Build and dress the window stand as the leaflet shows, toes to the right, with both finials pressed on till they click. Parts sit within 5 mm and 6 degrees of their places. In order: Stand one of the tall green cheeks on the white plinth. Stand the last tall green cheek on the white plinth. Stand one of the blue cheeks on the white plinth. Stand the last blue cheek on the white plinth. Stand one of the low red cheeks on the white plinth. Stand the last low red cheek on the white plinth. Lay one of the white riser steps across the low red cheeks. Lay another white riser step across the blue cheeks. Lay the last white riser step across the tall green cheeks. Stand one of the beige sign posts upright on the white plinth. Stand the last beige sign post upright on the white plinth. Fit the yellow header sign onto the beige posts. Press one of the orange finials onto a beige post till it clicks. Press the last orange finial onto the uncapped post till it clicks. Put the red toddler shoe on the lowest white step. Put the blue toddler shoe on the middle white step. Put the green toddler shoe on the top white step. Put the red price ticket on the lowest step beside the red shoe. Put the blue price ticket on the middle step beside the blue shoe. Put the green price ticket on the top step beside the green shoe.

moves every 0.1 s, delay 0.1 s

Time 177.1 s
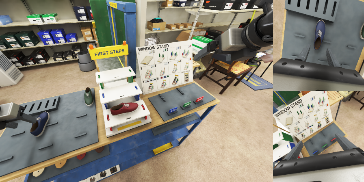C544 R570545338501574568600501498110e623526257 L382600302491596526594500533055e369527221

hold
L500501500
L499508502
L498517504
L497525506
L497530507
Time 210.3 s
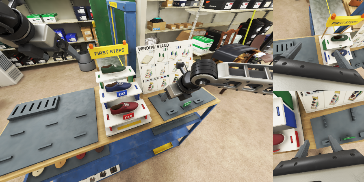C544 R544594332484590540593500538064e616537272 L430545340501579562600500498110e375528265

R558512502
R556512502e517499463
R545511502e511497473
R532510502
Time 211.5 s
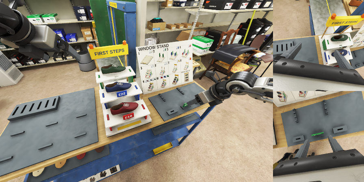C544 R574607334484591539593500538064e623539257 L430546340501579562600500498110e375528265

R495526511
R496519508
R498510505501500500460
R499505502501500500460
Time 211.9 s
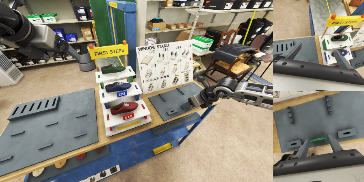C544 R572616338484591538592500538064e621542262 L430546340501579562600500498110e375528265

R500502501500500500460
R500502500500500500490
R500502500500500500490
R500502500499500500490
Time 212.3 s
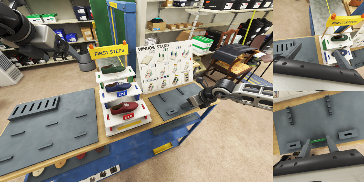C544 R572617339484591539592500539049e621542263 L430546340501579562600500498110e375528265

hold
hold
R500502500500500500500
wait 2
R500496499
R499490500
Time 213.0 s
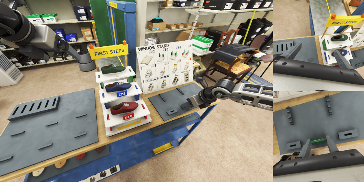C544 R572617339484591539592500538049e621542263 L430546340501579562600500498110e375528265

R494487502
R486486502
R472483504499501500500e491496518
R460479507e485493528
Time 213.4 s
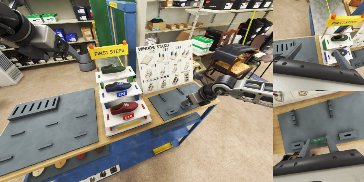C544 R567611339484591538592500538049e619541266 L430546340501579562600500498110e375528265

R452477508499501499500
R447476508498502499500
R445475509
R446475509499501500500
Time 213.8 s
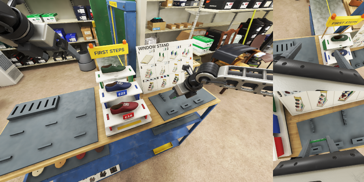C544 R546600343486592537593500536049e608537282 L430545340501579562600500498110e375528265

R447474509499501500500
R447474509500501500500
R447473510500501500500e457484528
R448472510500501500500
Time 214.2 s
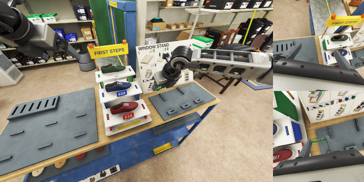C544 R522588348487592536594500535049e591532296 L430545340501579562600500498110e375527265

R447473511
R445477512501501500500
R444481513502500501500
R444485513503500501500
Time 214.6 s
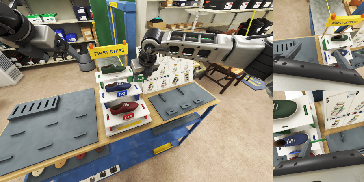C544 R498578353487592536594500533049e568528304 L430546340501579562600500498110e375528265

R447488512503500501500
R452491511
R466496509502500501500
R479500506
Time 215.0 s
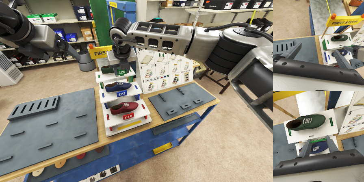C544 R476573358487591539594500533049e547526305 L430546340501579562600500498110e375528265

R491504504
R498507502
R500506501
R501503500
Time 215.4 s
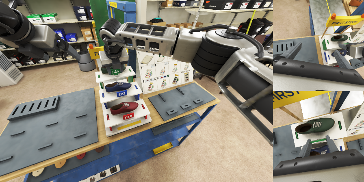C544 R472575359486591540594500533049e544528305 L430546340501579562600500498110e375528265

hold
R500501500
hold
hold
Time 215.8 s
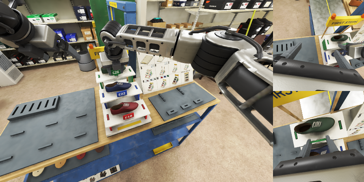C544 R472575359486591540594500533049e544528305 L430546340501579562600500498110e375528265

R501498500
R501495500
hold
hold
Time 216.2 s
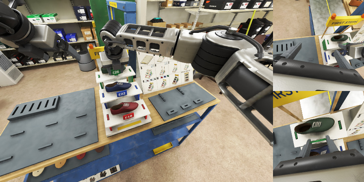C544 R472574359486591540594500533049e545527305 L430546340501579562600500498110e375528265

hold
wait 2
R500502500
R500504500
R500505500
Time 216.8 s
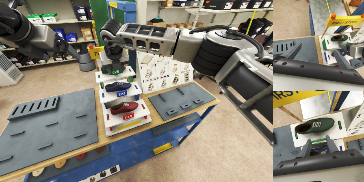C544 R472575359486591540594500533049e544528305 L430546340501579562600500498110e375528265

R501506500
R501506500
R500504500
hold
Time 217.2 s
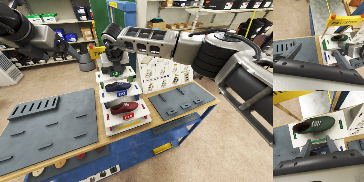C544 R473577359486591540594500533049e545529306 L430546340501579562600500498110e375528265

hold
hold
R500500500500500500511
hold
hold
